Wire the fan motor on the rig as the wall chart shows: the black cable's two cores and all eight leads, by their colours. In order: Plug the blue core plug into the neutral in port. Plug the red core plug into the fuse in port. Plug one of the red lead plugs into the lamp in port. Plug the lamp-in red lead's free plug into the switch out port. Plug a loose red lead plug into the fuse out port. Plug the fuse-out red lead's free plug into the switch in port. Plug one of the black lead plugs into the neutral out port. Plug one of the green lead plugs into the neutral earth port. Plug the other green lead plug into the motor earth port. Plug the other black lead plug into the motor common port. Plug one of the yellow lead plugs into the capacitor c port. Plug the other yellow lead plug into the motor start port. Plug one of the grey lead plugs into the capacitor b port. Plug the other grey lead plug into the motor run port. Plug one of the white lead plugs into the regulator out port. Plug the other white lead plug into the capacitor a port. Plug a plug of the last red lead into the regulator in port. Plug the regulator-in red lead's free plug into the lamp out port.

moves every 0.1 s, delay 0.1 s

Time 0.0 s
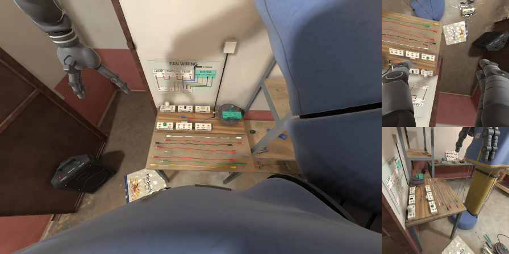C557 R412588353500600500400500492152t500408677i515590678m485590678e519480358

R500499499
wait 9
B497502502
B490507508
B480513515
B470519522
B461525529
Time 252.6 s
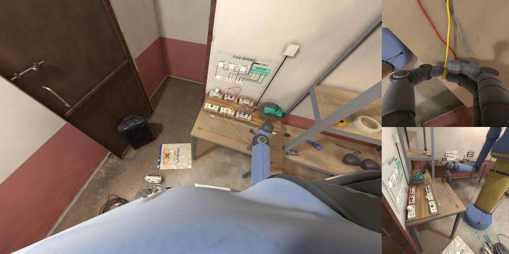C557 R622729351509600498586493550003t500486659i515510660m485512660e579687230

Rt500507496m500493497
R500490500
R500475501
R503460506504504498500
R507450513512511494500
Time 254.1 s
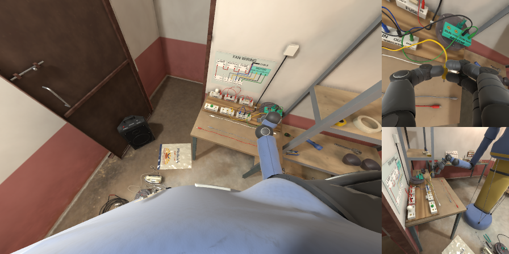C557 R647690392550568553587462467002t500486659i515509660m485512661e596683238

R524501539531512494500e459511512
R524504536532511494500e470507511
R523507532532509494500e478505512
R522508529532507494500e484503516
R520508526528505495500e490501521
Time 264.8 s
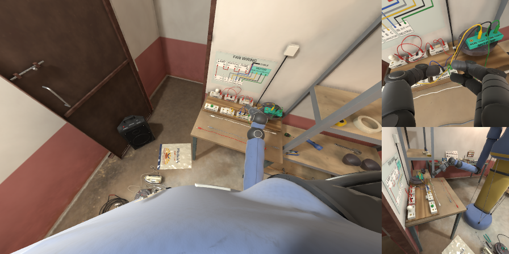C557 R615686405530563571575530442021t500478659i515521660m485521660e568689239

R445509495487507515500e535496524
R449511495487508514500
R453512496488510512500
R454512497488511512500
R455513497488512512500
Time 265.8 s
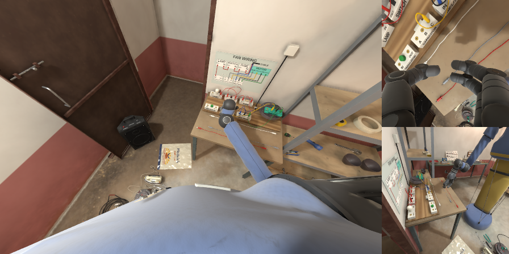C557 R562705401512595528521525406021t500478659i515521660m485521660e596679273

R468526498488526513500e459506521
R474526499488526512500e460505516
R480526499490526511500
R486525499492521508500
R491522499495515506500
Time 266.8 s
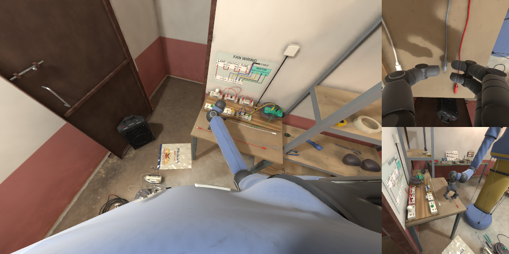C557 R546727400493600502463500407021t500478659i515521660m485521660e572683279

hold
hold
R499505499
R499512499500499500500t500503499i500497499m500497499
R498514499t500502500i500498500m500498500
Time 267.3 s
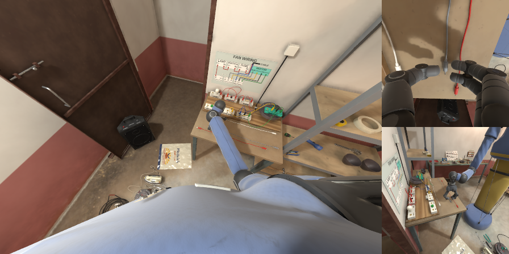C557 R546730400493600502464500407020t500478659i515520660m485521660e569683279

R499512499t500504498i500496498m500496498
R499509499t500500501i500500501m500499500
R500507499t500499500i500501500
R500503499m500501501
hold
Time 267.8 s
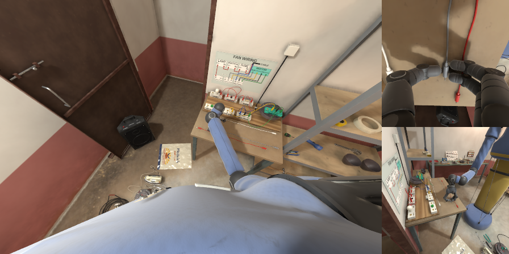C557 R546735400493600502464500407017t500480658i515519660m485518660e565684278

hold
hold
Rt500505500i500495500m500495500
hold
Rt500505500m500495500
Rt500503500i500495500m500495500
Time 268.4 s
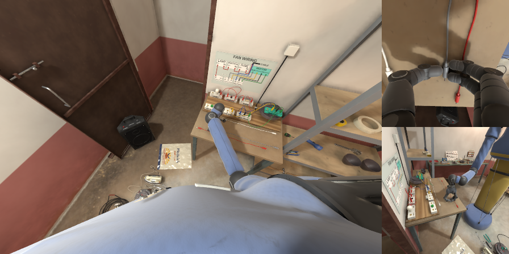C557 R546735400493600502464500407008t500484658i515515660m485514660e565684278

Rt500503500i500495500m500495500
Rt500503500i500495500m500495500
Rt500498500i500495500m500500499
Rt500501499i500500499m500498499
Rt500504497i500498498m500496497
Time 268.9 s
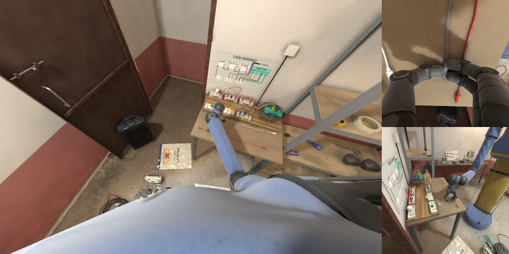C557 R546735400493600502464500407004t500484659i515510660m485512660e565684278

Rt500507496i500497497m500494497
R500498499t500508496i500496498
R500495499
R499492499m500493496
R499490499i500495497
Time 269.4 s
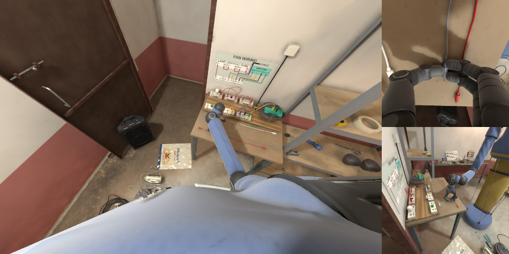C557 R546734400493600502464500407003t500485659i515510660m485512661e566684278

R500489499
R499486499
R499487499
hold
hold
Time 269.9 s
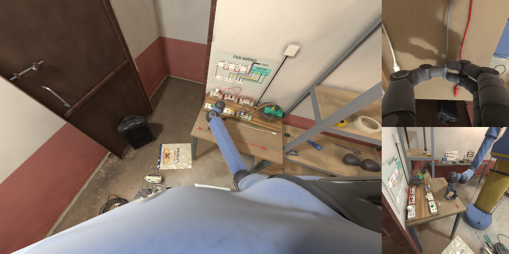C557 R546729400493600503464500407003t500485659i515510660m485512661e571683279

hold
hold
R500486500502499499500
R501473501504496497500
R503469502510489493500
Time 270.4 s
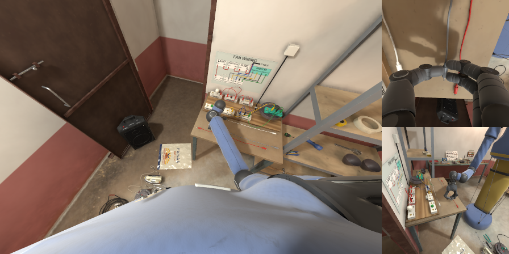C557 R547724400495600505466503406003t500485659i515510660m485512661e575683279

R504473502516483490500
R505476502520480488500
R507478503522480488500e510505468
R509480505522480488500
R510483508522481488500e458517442
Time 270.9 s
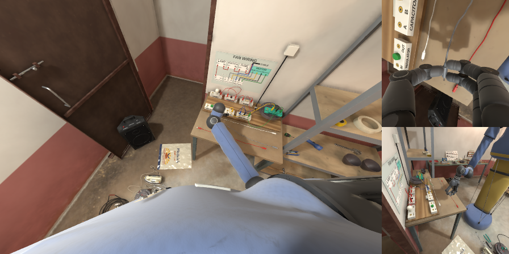C557 R551711403508592539503539408003t500485659i515510660m485512661e583684266

R512486510522482487500e436518431
R514488510523482486500e432513431
R517491511523483485500e448507439
R520494513523485484500e483501451
R522497515523486481500e517498465
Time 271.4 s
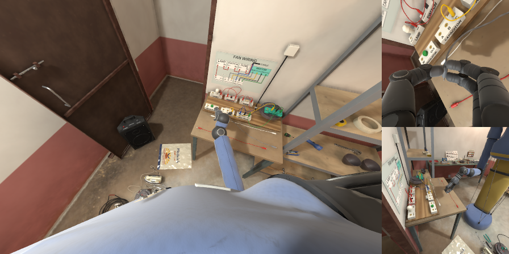C557 R560705411512568572542562434003t500485659i515510660m485512661e561689238

R523501517522488479500e536496477
R522504518520491476500e535496490
R521505519518495473500e526497501
R519507520515499471500e512499512
R518508520511503470500e500501522
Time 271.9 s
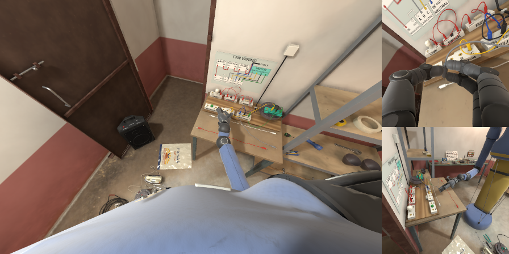C557 R570705421521537590574554460003t500485659i515510660m485512661e573688233

R517508519506508469500e488502530
R515509518503511469500e479503537
R513509517499513471500e471502543
R512508517496515473500e468500548
R513508519495513479500
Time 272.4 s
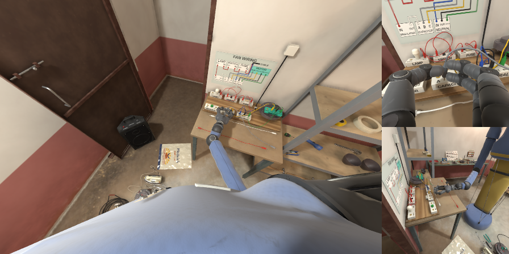C557 R580710432551512585585509448003t500485659i515510660m485512661e565688253

R515509521496509487500
R514507518498505494500
R510504513
R505501506499501500500
R502499501
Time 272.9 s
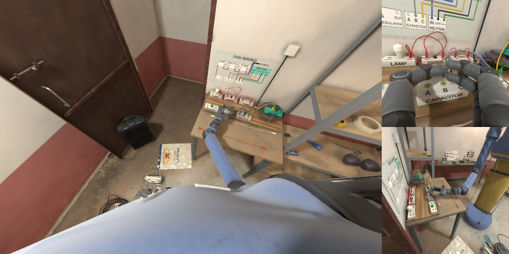C557 R586713439559508580580497441003t500485659i515510660m485512661e561687265

hold
hold
hold
hold
hold
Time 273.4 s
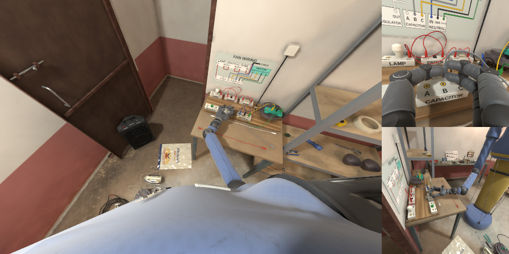C557 R586713440560509580580497440003t500485659i515510660m485512661e561687266

R499499499
R498502499
R497505499
R498506500
R500505501
R501504501
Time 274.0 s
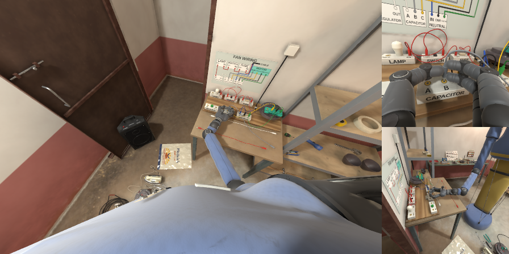C557 R586716440560509580580497440003t500485659i515510660m485512661e560687267

R500503500
hold
hold
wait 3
R499503498
R499506498
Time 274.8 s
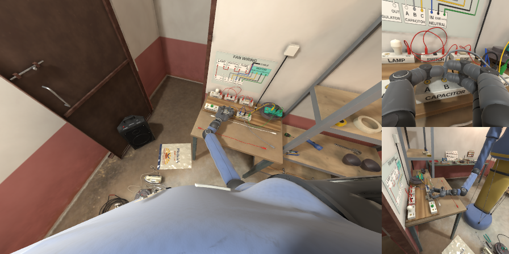C557 R586717440560509580580497440003t500485659i515510660m485512660e560687268

hold
hold
hold
Rt500505497i500498499m500496498
Rt500499499i500504500m500502499
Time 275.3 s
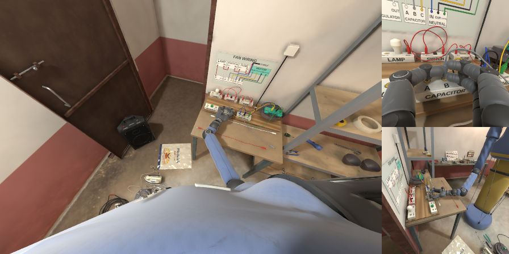C557 R587718441560509580580497440003t500485659i515510660m485512660e560687268

Rt500495500i500508501m500506500
Rt500494501i500508501m500507500
Rt500495500i500507500
Rt500498500m500502500
Ri500503500
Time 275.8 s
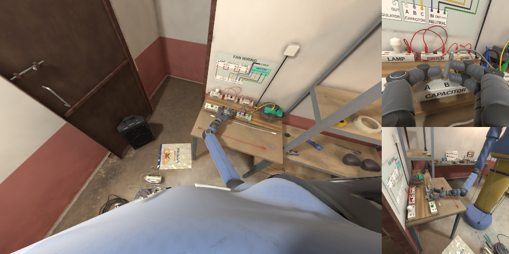C557 R586719440560509580580496440016t500480659i515518660m485518660e560687268

R500498499i500500501
R501492501i500499500
R502486504i500498500e506498505
R502488503
hold
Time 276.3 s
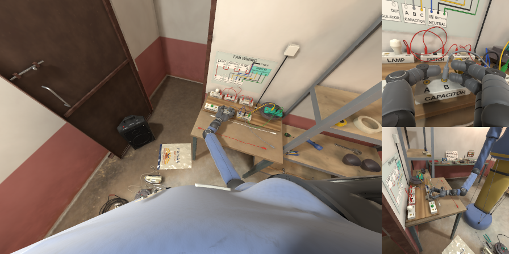C557 R587716441560509580580497440017t500479659i515520660m485519660e561686269

hold
hold
R499497499
R499496499
hold
hold
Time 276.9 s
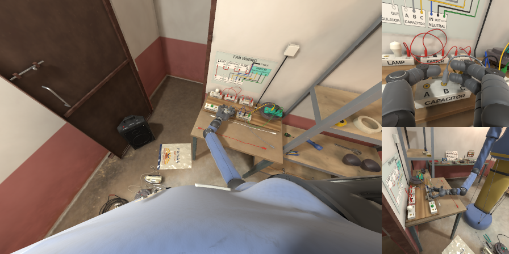C557 R587715441560509580580497440017t500479659i515519660m485519660e561687268

R500498500
hold
Rt500504500i500496500m500496500
Rt500505500i500495500m500495500
Ri500495500m500495500
Rt500504500i500495500m500495500
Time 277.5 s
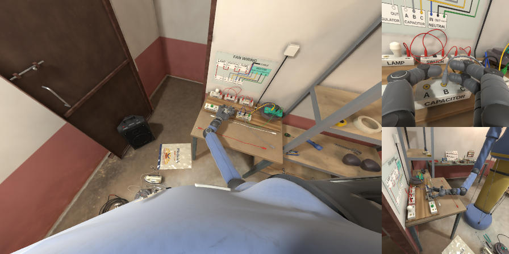C557 R587715442560509580580497440009t500483659i515515660m485515660e561687268

Rt500499500i500495500m500501500
Ri500495500m500501500
R499498499i500495500
Ri500495500
Ri500494500
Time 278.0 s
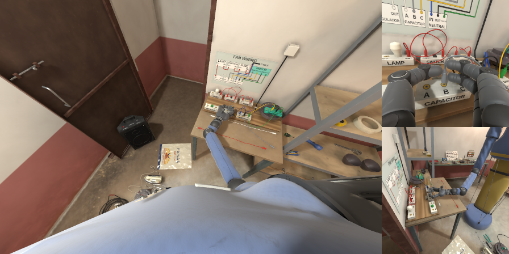C557 R587715442560509580580497440007t500482659i515509661m485515660e561687268

Rt500501500i500497500m500499500
Rt500508496i500495496m500494497
Rt500515491i500490492m500488494
Rt500517490i500488491m500487493
R499499500t500512494i500491495m500490495
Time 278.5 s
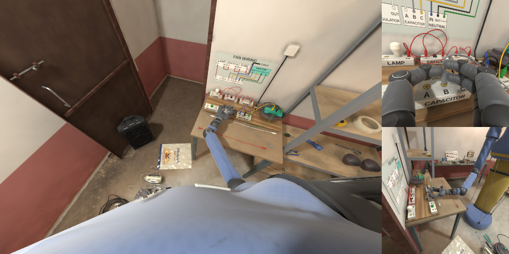C557 R587715441560509580580497440000t500486657i515505659m485513659e561687268

R499501500t500507497i500494497m500493497
R499503500
R499506499t500509496i500492496m500491496
R499508499t500511494i500490494m500489494
R499510499t500513493i500489493m500487494
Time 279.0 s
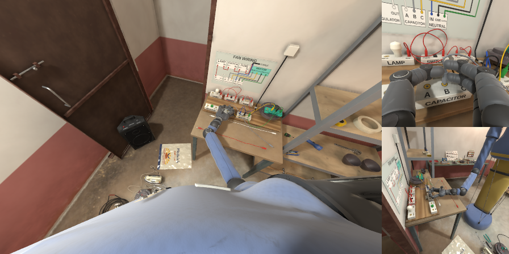C557 R587716442560509580580497440000t500487657i515505660m485514660e561686270

R499512499t500514492i500488492m500486493
R500514498t500512493i500489493m500487494
R500513498t500510495i500491495m500489495
Rt500507497i500493496m500491496
R500504500t500505498i500495497m500493497
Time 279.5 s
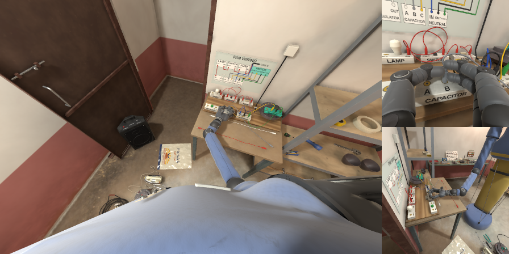C557 R588718443560509580580497440000t500488657i515505660m485514660e561686271

R500499500t500503500i500496498m500494498
Rt500501500i500497498m500496498
R500499500
hold
hold
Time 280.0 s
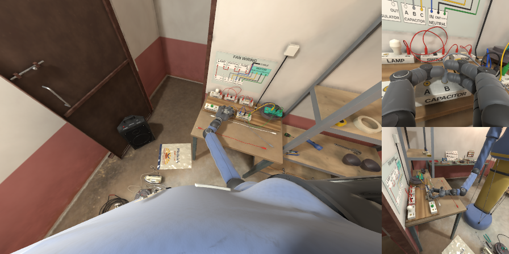C557 R587717442560509580580497440001t500486657i515506661m485514660e560687269

Rm500496499
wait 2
Rt500501500i500498499m500497499
Rt500497501i500505499m500501499
Rt500493501i500512499m500505499
Rt500492502i500513500m500506500
Rt500493501i500511500m500506500
Rt500497501i500506501m500505501
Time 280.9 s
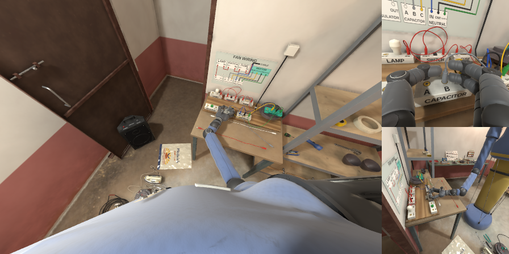C557 R587718442560509580580496440014t500480658i515516660m485517659e560686269

Rt500499500i500502500m500505501
hold
R498498497
R495496493
R489494486m500502501
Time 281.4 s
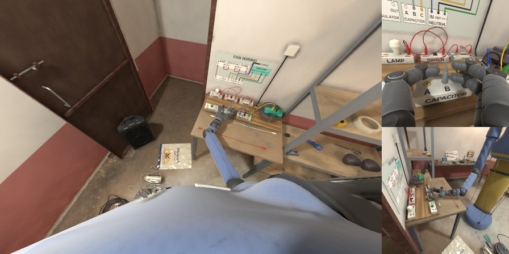C557 R587718441560509580580497440022t500477659i515521660m485522660e560687268

R484490479m500499500e499503484
R484484475m500498500
R490477475
R499473473492499499500
R511471467480498498500e522502471
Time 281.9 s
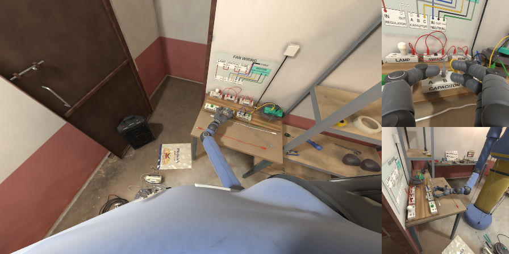C557 R581710430559510580580496441021t500477659i515521660m485521660e561688256

R522472461472495498500e530500471
R531476458469493499500e533498475
R537481457470492499500e535497480
R542485457472492499500e538495485
R545490458473491500500e542493488
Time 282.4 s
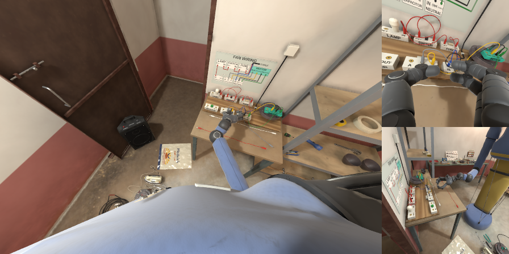C557 R594699409551547572586468460021t500477659i515521660m485521660e578687242

R548493460474491500500e546490490
R549496460475490501500e547488488
R549498462476489501500
R549501463477489501500
R549504464478488502500
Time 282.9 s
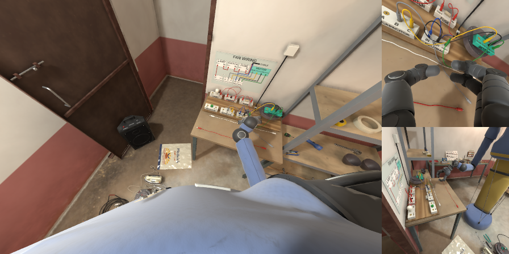C557 R618699388539576553591458494021t500477659i515521660m485521660e595683233

R548507464479487503500
R546512464479486504500
R547516467478485504500
R549521468477483505500
R548525471477482506500
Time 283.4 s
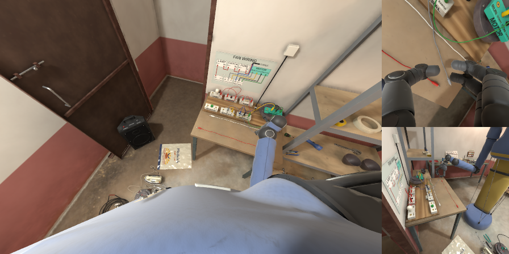C557 R644706368522594527589469533021t500477659i515521660m485521660e575688243

R541529475477481507500
R532531480479482507500
R521530486484485506500
R511525492489490505500
R504519496
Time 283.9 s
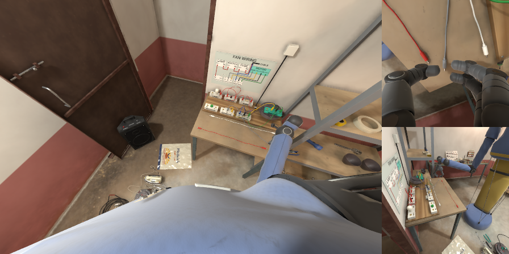C557 R659723357505600497576498565021t500477659i515521660m485521660e584686254

R501512498499499500500
R499506499
hold
hold
hold
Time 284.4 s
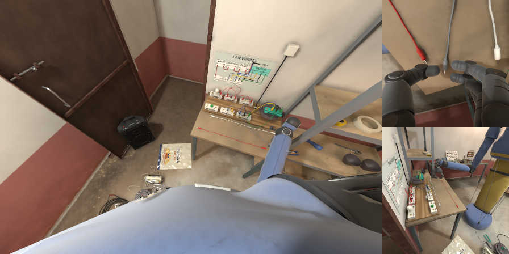C557 R660728356504600495575500567021t500477659i515521660m485521660e584686254

hold
R499504500500501500500t500501499i500499499m500499499
R499511500500502500500t500506497i500496498m500495498
R499513499t500502499i500498499m500498499
R499512499t500506497i500495498m500495498
R500509499t500498501i500501501m500501501
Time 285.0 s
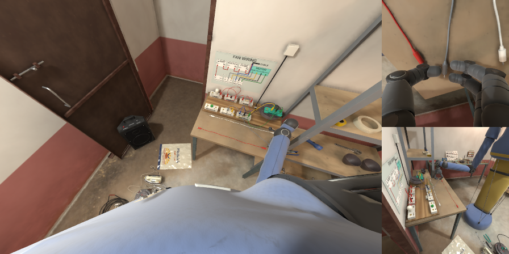C557 R660733357504600495576500565014t500481657i515518658m485518659e583686254

R500507499t500502500i500498500m500498500
R499503499t500497503i500502502m500502502
hold
Rt500498501
hold
hold
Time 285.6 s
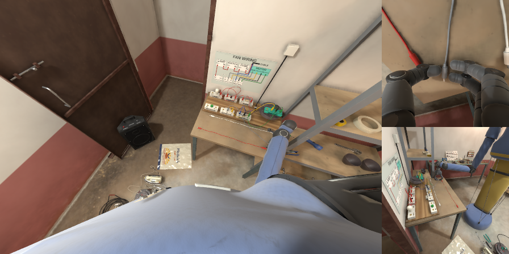C557 R660735357504600495576500565016t500480659i515519660m485519660e583686254

Rt500506500i500495500m500495500
hold
R500497499i500495500m500495500
Rt500504500i500495500m500495500
Ri500495500m500495500
Rt500498500i500495500m500499500
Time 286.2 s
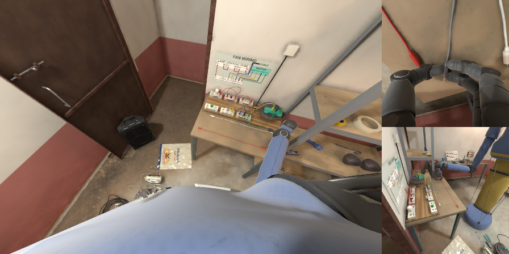C557 R661735357504600495576500565004t500486659i515512660m485513661e583686254

Rt500500499i500499500m500498499
Rt500503498i500498499m500497498
Rt500506496i500497497m500495497
Rt500508496i500496497m500494497
hold
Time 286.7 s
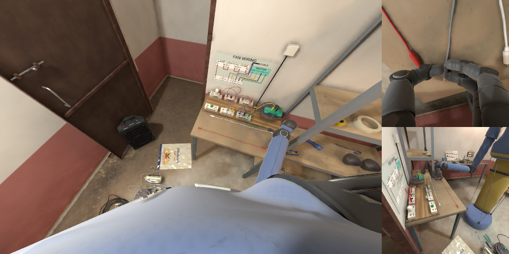C557 R661735357504600495576500565003t500485658i515510660m485512661e583686254

Ri500495497m500493497
R499497499
R499495499
R499493500
R499490500
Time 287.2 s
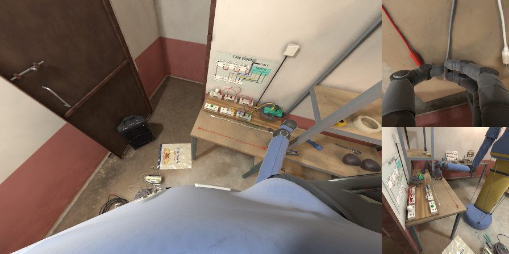C557 R660734357504600495576500565003t500486659i515511660m485513661e583686254

R499488499
R499486499
R500487499
hold
hold
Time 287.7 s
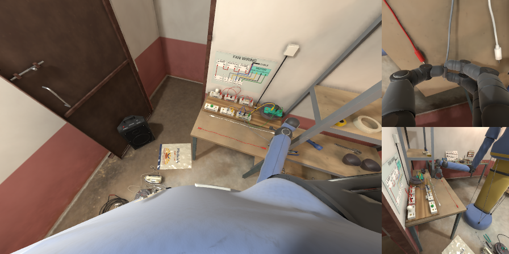C557 R661729357504600495576500565003t500486659i515511660m485513661e584686254

hold
hold
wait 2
R498483501
R498467503501501499500
R496454509507509494500
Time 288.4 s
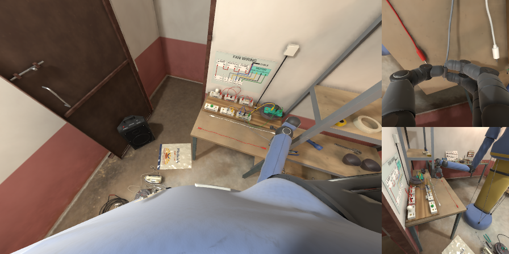C557 R660725357505600495576500565003t500486659i515511660m485513661e585685254

R493450514513517490500
R491452521518521488500
R489458526520521488500
R488466532521521489500
R489471535522520490500
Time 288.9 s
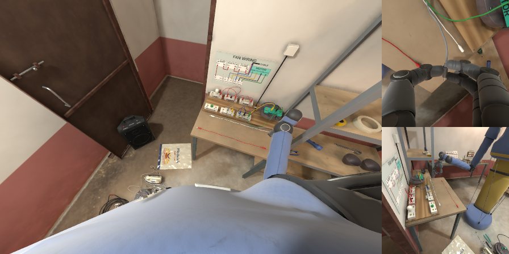C557 R657700370527594519590468530003t500486659i515511660m485513661e594684245

R490477537524519491500
R491482538526518492500
R491486539527517493500
R492489539527516494500e500500507
R494492538528514495500e471511511
